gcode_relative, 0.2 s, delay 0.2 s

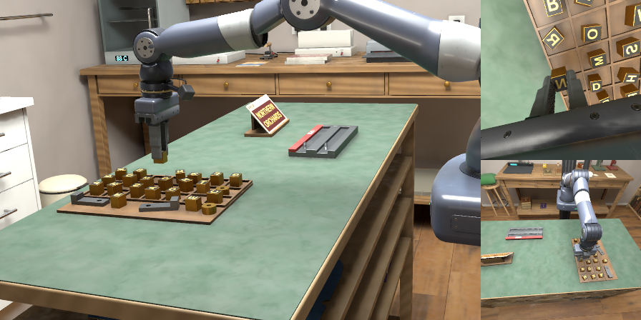R 743 65 930, 5 1 -100, -11 99 0, 19. Base. Camera 13 1096 1243, 45 -86 -26, -89 -45 -6

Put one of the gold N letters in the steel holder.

G91 G1 X-19.8 Y-56.3 Z-0.2 A0.1 B0.0 C-0.4 S0.3
